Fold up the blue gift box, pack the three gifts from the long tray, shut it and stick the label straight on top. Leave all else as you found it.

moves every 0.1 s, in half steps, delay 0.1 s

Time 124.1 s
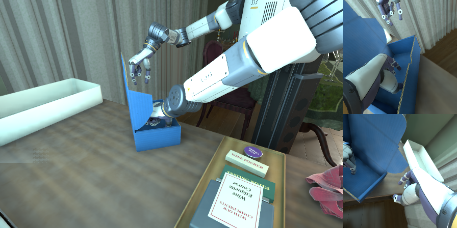C528 R468559434505599487412498452020t515523625i515572626m507544574r490540566l479539560e516522531 L490588387494597525574521436025t515481624i515426625m506457574r490460566l479461560e552495311

Lt500499501
hold
L500532500
Lt500501502
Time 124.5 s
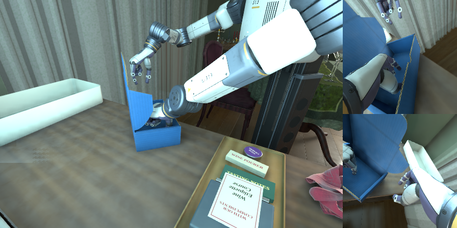C528 R468559435505599487412498452020t515523625i515572626m507544574r490540566l479539560e516522531 L490588387495597523574519435024t515480623i515426625m506457574r490460566l479461560e552495312

hold
Lt499502502
R494504500 Lt499503502
R491504501
hold
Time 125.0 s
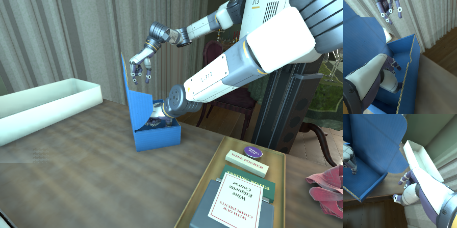C528 R468559435505599487412498452020t515523625i515572626m507544574r490540566l479539560e516522531 L490588387495597523574519435023t515480624i515426625m506457574r490460566l479461560e552495312

R494504500 Lt499503501
hold
hold
R469504493 Lt499504501
R444506484e478498473
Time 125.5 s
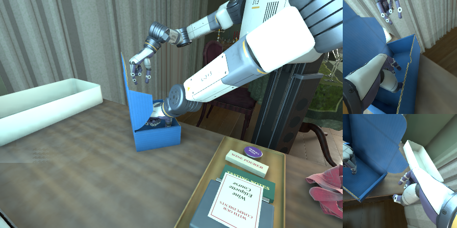C528 R468559435505599487412498452020t515523625i515572626m507544574r490540566l479539560e515522530 L490588387495597523574519435023t515480625i515426625m506457574r490460566l479461560e552495312

R424506474502500501500e468498459
R429508468
R456510456
R491512450
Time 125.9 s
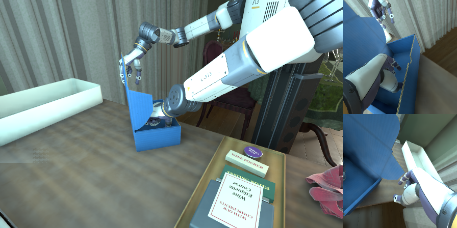C528 R456560430504599487412498452020t515523625i515572626m507544574r490540566l479539560e511522523 L490588387495597523574519435024t515480625i515426625m506457574r490460566l479461560e552495312

R521512465496500499500 Lt499504501
R536510488494500500500
R546508502488500498500
R551506500484498496500m499500501
